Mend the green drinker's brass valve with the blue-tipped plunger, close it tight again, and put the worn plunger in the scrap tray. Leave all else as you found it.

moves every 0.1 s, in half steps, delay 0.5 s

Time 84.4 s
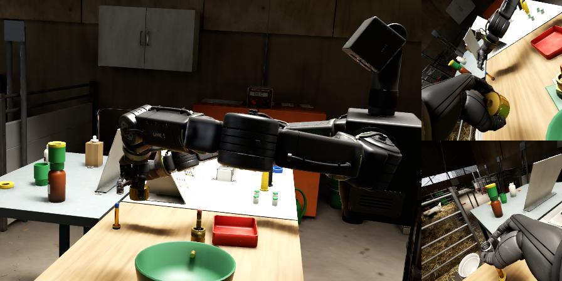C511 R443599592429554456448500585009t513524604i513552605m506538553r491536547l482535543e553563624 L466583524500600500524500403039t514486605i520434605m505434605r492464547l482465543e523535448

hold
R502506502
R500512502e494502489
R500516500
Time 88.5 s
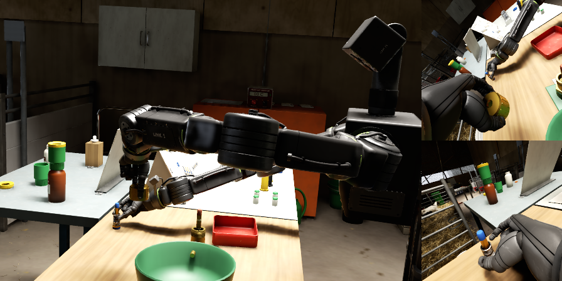C511 R441624593428555457449500586023t513515604i513564605m506537558r492534552l482533546e553579614 L466583524500600500524500403039t513486605i520434605m505434605r492464547l482465543e523535448

Rl500500501
Rl500500501
Rl500500501
Rl500500501
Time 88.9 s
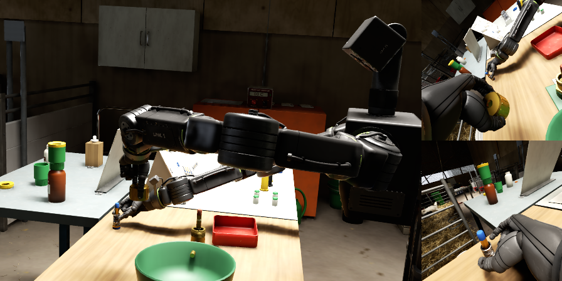C511 R441624593428555457449500586024t513514604i513564605m506536562r492534555l482533548e553579614 L466583524500600500524500403039t513486605i520434605m505434605r492464547l482465543e523535448

Rl501500501
R506496501
R517486510
R533476518t500503500i500498500
R545466520t500502500
R556464513500496500500t500507499i500493499m500500499r500500499
R565462487502488500500t500503500i500497500m500500501r500499500e533482564
R573462460502480500500t500505500i500496500m499500500r500500499e530478558
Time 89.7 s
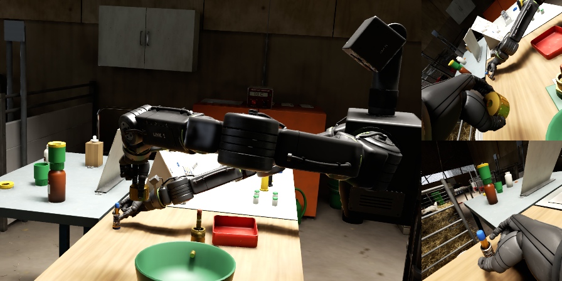C511 R442623593428555457449500586024t513514604i513564605m506536562r492534555l482533550e554579616 L466583524500600500524500403039t513486605i520434605m505434605r492464547l482465543e523535448

R580460437504474497500t500500501i500500501m500500501r500500501
R585458426504470497500t500504499i500496499m500500499r500501500
R588458419503468495500t500499500i500501500m500501500r500500501
R588458417503468495500e516476530
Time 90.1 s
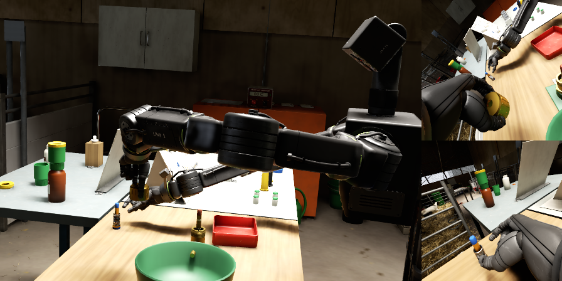C511 R449618596428555457448500586017t513518604i513560605m506536562r492534555l482533550e558578625 L466583524500600500524500403039t513486605i520434605m505434605r492464547l482465543e523535448

R587458415501466496500m500500501e511472525
R587458415502466498500e507470519
R588460417504466497500
R590460417504468497500
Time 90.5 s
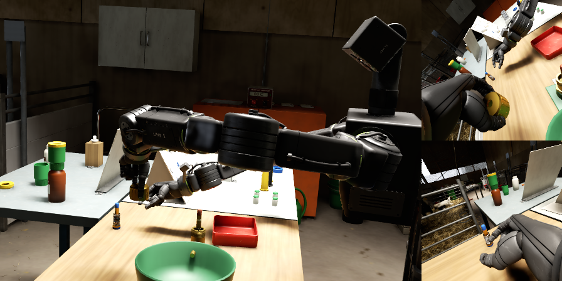C511 R463611584436557448436499577013t513522604i513557605m505536562r492534555l482533550e564575635 L466583524500600500524500403039t513486605i520434605m505434605r492464547l482465543e523535448

R589458415504468497500e494476503
R587458415503468495500e490474499
R582460420503468495500e485470494
R575464429504470497500e485474492
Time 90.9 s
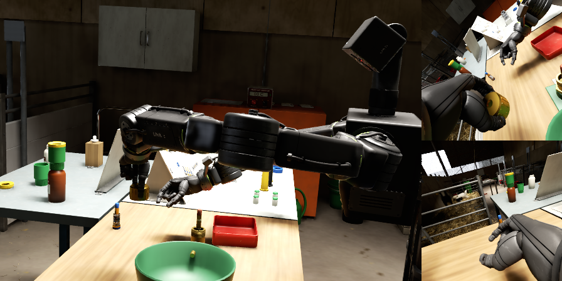C511 R481603567450559437421499561016t513520604i513560605m505537563r492534556l482533550e567569640 L466583524500600500524500403039t513486605i520434605m505434605r492464547l482465543e523535449

R559472444502476498500e487482492
R545480460500484498500e489486491
R525488478500490498500
R513494490500496500500
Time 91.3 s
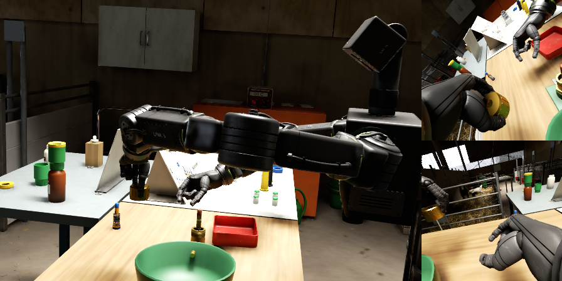C511 R497596552464562430411499545016t513520604i513560605m505537563r492534556l482533550e565565640 L466583524500600500524500403039t513486605i520434605m505434605r492464547l482465543e523535449

hold
hold
hold
R496510488
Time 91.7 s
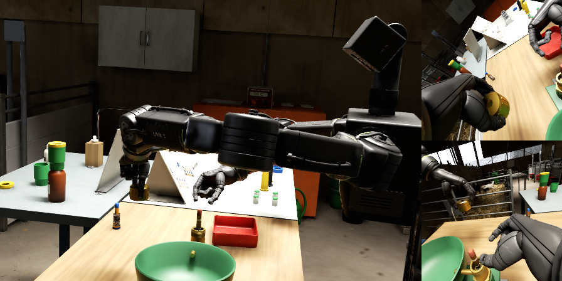C511 R505592544473563427406500535016t513520604i513560605m505537563r492534556l482533550e563563639 L466583524500600500524500403039t513486605i520434605m505434605r492464547l482465543e523535449

R493522477
R490528469
R490526471
R492524473
R495520476
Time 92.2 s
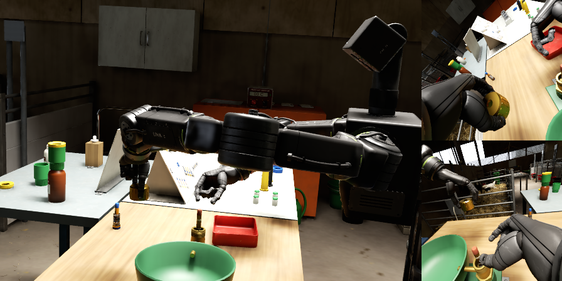C511 R506592543473563427406500534016t513520604i513560605m505537563r492534556l482533550e563562639 L466583524500600500524500403039t513486605i520434605m505434605r492464547l482465543e523535449

R498512484
hold
R502500500500500500500
Rt500503500i500497500
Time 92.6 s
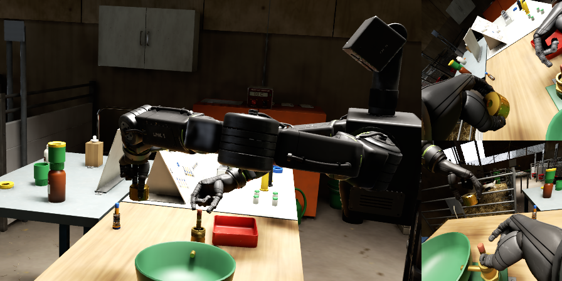C511 R503597538474563427406500534016t513520604i513560605m505537563r492534556l482533550e560566634 L466583524500600500524500403039t513486605i520434605m505434605r492464547l482465543e523535449

Rt500505500i500495500
hold
Rt500504500i500495500
Rt500504500i500495500
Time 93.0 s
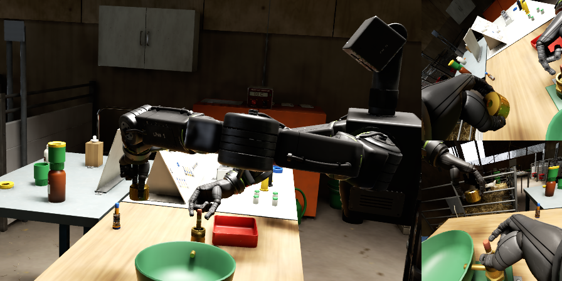C511 R503599535473563427406500534016t513520604i513560605m505537563r492534556l482533550e558569631 L466583524500600500524500403039t513486605i520434605m505434605r492464547l482465543e523535449

Rt499504500i500495500
Rt499504500i500495500
Rt500504500i501495500
Rt500501500i500498500
Rt501505498i501494498m500500499r500500498
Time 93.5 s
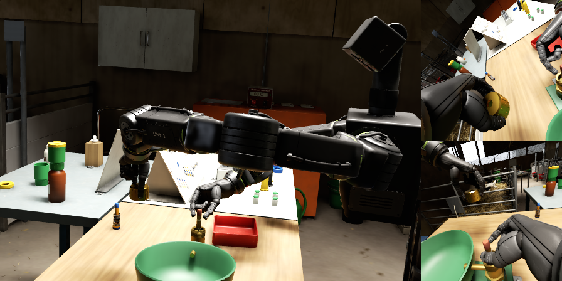C511 R503599535474563427406500534008t513524604i513555605m505537563r492534556l482533550e558568631 L466583524500600500524500403039t513486605i520434605m505434605r492464547l482465543e523535449

Rt501506498m500500497l500500498
Rt501508498i501492498r500500497
Ri501493498m500500497l500500498
Rm500500497r500500498l500500498
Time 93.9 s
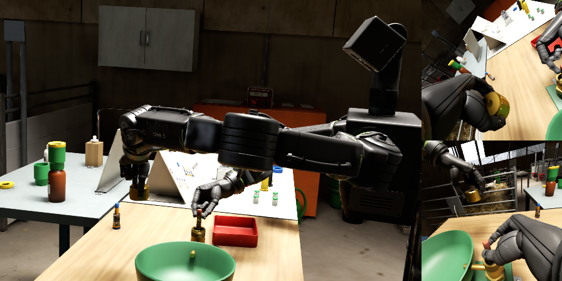C511 R503599535474563427406500534002t513528605i513550606m505537563r492534556l482533550e558568631 L466583524500600500524500403039t513486605i520434605m505434605r492464547l482465543e523535449

Rt500507498r500500498
hold
R502494502m500500498r500501498l500501499
R502478502e496482503
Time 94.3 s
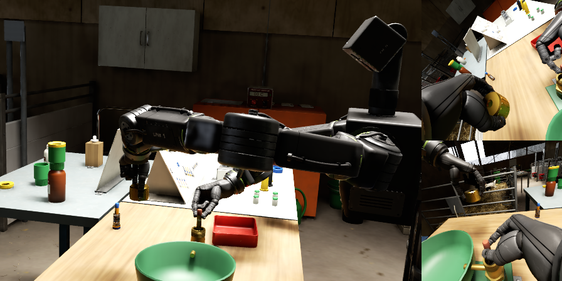C511 R503599535474563427406500534001t513529604i513549606m505537560r492534553l482533548e558568631 L466583524500600500524500403039t513486605i520434605m505434605r492464547l482465543e523535449

R502458502e492466503
R505442503
R507436509500498500500
R518448532500496500500
R530468558500494500500e542472555
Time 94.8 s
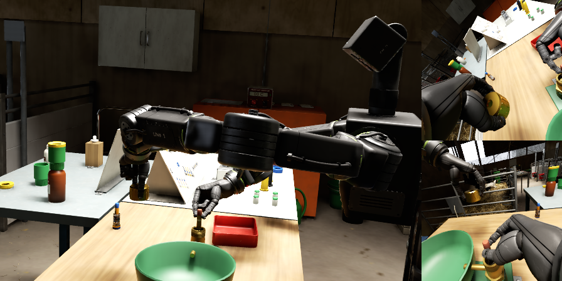C511 R503599535474563427406500534001t512529605i513549606m505537557r492534551l482533546e558568631 L466583524500600500524500403039t513486605i520434605m505434605r492464547l482465543e523535449

R544490585500492500500e569480577
R552502602500490500500e593484590
R555510610500490500500e609486590
R556512612500490500500t502507498r500501499l500500499e623486586
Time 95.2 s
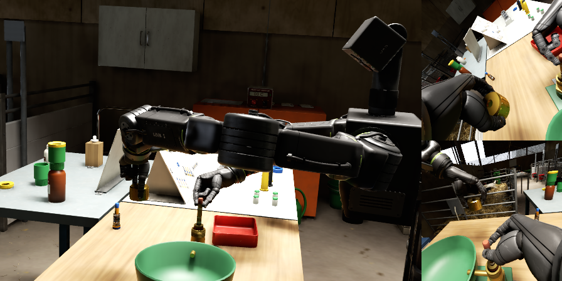C511 R503589536474563427406500533001t512529605i513549606m505537556r492534550l482534546e558560634 L466583524500600500524500403039t513486605i520434605m505434605r492464547l482465543e523535449

R558514611500490500500e632480577
R558516611500488500500
R555528608500488500500
R552540602500490500500
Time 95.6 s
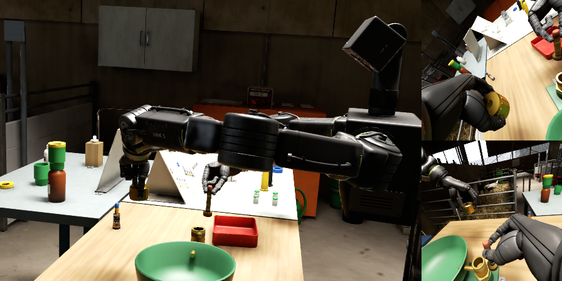C511 R509587549477563426405500530001t512529604i513549606m505537556r492534550l482534546e568558645 L466583524500600500524500403039t513486605i520434605m505434605r492464547l482465543e523535449

R547554591500492500500
R539560575500492500500
R527556551
R516546528
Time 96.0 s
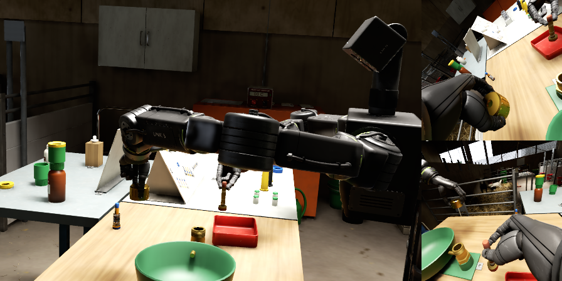C511 R519589569481563425403500524001t513529605i513549606m505537556r492535549l482534545e591555659 L466583524500600500524500403039t513486605i520434605m505434605r492464547l482465543e523536449

R508530511
hold
R502502500500500498500
hold
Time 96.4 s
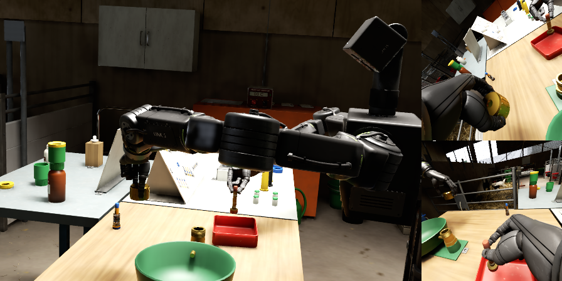C511 R528598586486563424402499518001t513529605i513549606m505537556r492535549l482534545e611554664 L466583524500600500524500403039t513486605i520434605m505434605r492464547l482465543e523536449

hold
hold
hold
hold
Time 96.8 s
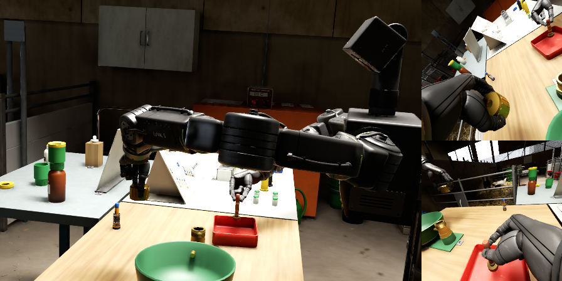C511 R529604589487563424401500517001t513529605i513549606m505537556r492535549l482534545e614555664 L466583524500600500524500403039t513486605i520434605m505434605r492464547l482465543e523536449

R502500498
R499500496
hold
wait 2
R504514499
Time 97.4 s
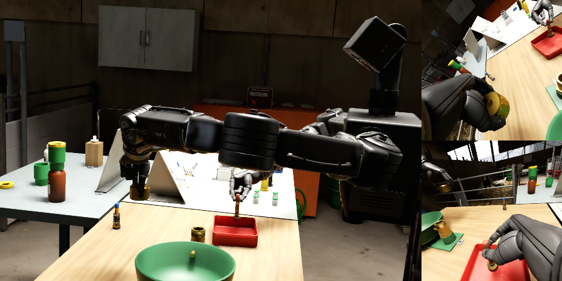C511 R529604589487563423401500517001t513529605i513549606m505537556r492535549l482534545e614555664 L466583524500600500524500403039t513486605i520434605m505434605r492464547l482465543e523536449

R504530499
R504542499
R504546499500500502500
R504540499
R504530499
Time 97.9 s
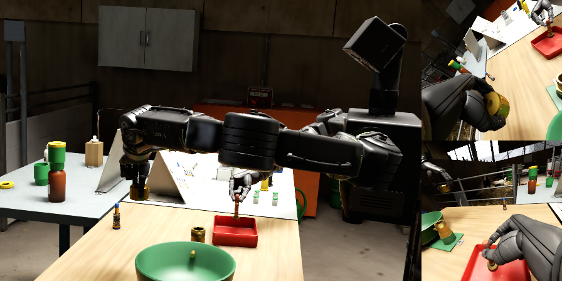C511 R529604589487563423401500517001t513529605i513549606m505537556r492535549l482534545e613555664 L466583524500600500524500403039t513486605i520434605m505434605r492464547l482465543e523536449

R504522499
R502518498t501505499i501495499
R502512498t500502500i500498500
R502506500t500499500i500501500
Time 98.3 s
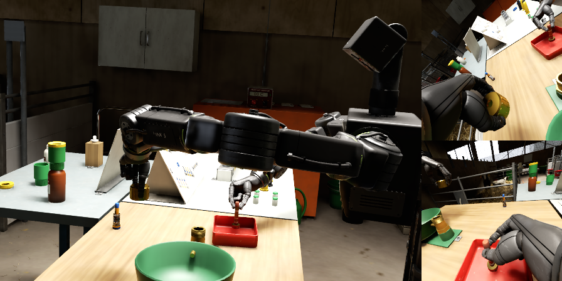C511 R529611589487563423401500517001t513529605i513549606m505537556r492535549l482534545e613559663 L466583524500600500524500403039t513486605i520434605m505434605r492464547l482465543e523536449

Rt500499500
Rt500498499i500502499
Rt500498500i500502500
Rt500495500i499507500m500500501r500500501l500500501
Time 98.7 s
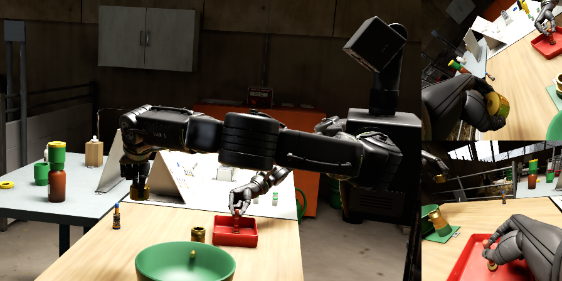C511 R529616589487563423401500517002t513529605i514549606m505537556r492535549l482534545e613563663 L466583524500600500524500403039t513486605i520434605m505434605r492464547l482465543e523536449

Rt500490500i499511500m500499503r500498502l500500502
Rt500492500r500498503l500500503
Rm500499503r500498503
Rm500501504r500500502
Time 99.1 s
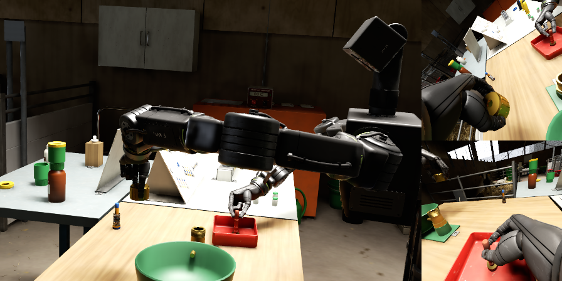C511 R530617589487563423401500517004t513527604i513551606m505537556r492535549l482534545e613563663 L466583524500600500524500403039t513486605i520434605m505434605r492464547l482465543e523536449

Rr500501503l501499502
Rl501499502
hold
hold
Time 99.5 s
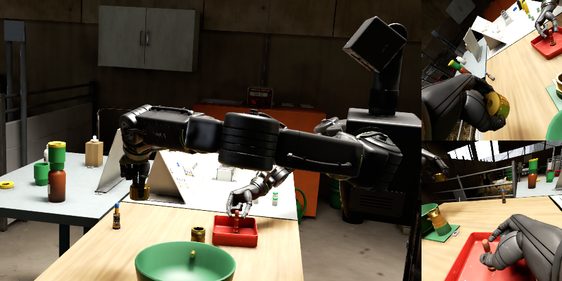C511 R530617589487563423401500517017t513519605i513560606m505536558r492534551l482534547e613563663 L466583524500600500524500403039t513486605i520434605m505434605r492464547l482465543e523536449

hold
hold
hold
R504486514
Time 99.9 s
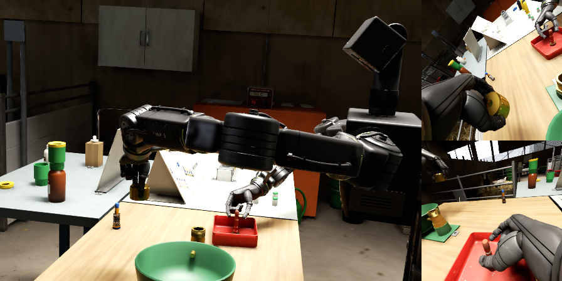C511 R529617589487563423401500517020t513517605i513562606m505537562r492534555l482533549e613563663 L466583524500600500524500403039t513486605i520434605m505434605r492464547l482465543e523536449

R506472531t500501500i500498500
R502458542500502500500t501506499i501493499m500500499r500500499
R490452542498506500500t500502500i500498500m499500500r500499500
R460448530498516500500e488470502
R429448514498524502500m500500501r500500501
R404450503498532502500
R389458499496536503500
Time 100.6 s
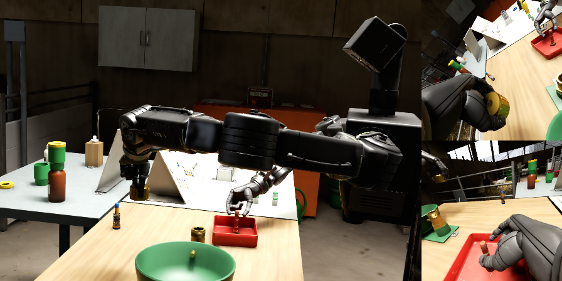C511 R530614593487563424401500517019t513518605i513561606m505537562r492534555l482533550e615558664 L466583524500600500524500403039t513486605i520434605m505434605r492464547l482465543e523536449

R378470496497540505500
R376482495495540505500e403544471
R374492495495542505500e398544461
R374498497495542505500e397540454
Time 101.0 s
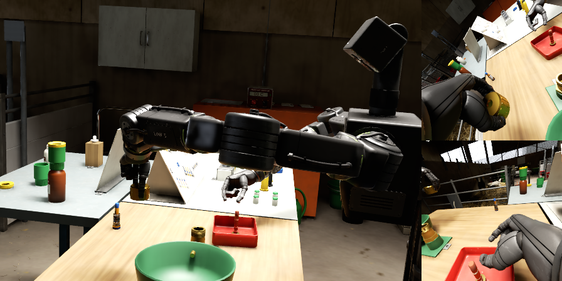C511 R521605598479562425404500527016t513519605i513560606m505537562r492533556l482533550e611555663 L466583524500600500524500403039t513486605i520434605m505434605r492464547l482465543e523536449

R374502495497544505500e395542444
R374508495497544505500e396542433
R376520495497542505500e399544423
R378530494497540505500e403544412
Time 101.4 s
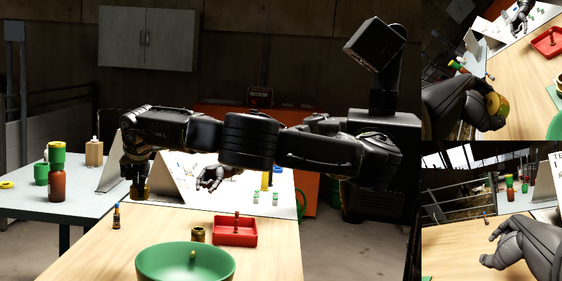C511 R499600598461560430412499548016t513519605i513560606m505537562r492534556l482533550e594561659 L466583524500600500524500403039t513486605i520434605m505434605r492464547l482465543e523535449

R388540495497538505500e412546405
R402544495496534503500e425540405
R427542496498528502500e442532417
R449534497498520502500
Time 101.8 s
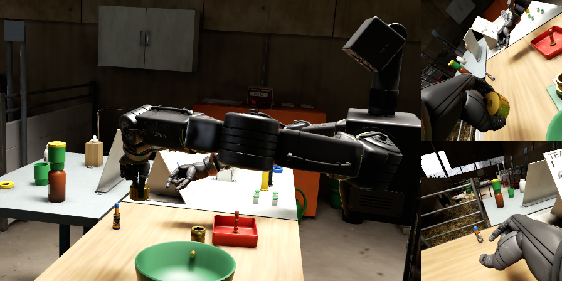C511 R475601597443557441427499569016t513519605i513560606m505537563r492534556l482533550e576568648 L466583524500600500524500403039t513486605i520434605m505434605r492464547l482465543e523535449

R474520500
hold
hold
R504500501500502500500
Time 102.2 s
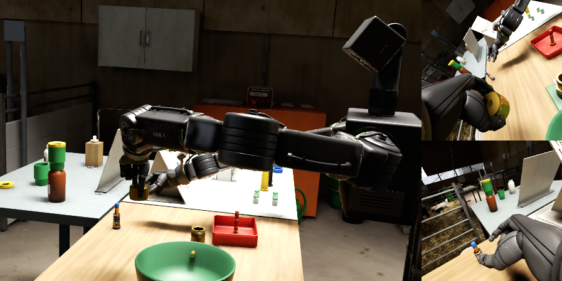C511 R454608597431555453443500582016t513519605i513560606m505537563r492534556l482533550e562574633 L466583524500600500524500403039t513486605i520434605m505434605r492464547l482465543e523535448

hold
hold
R489508493
R478518487
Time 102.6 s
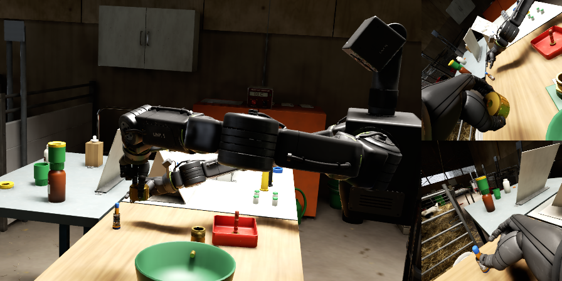C511 R449611597428554457449500586016t513519605i513560606m505537563r492534556l482533550e560576628 L466583524500600500524500403039t513486605i520434605m505434605r492464547l482465543e523535448

R472524484 Lt500481496
R474522483
R476520485
R480516487
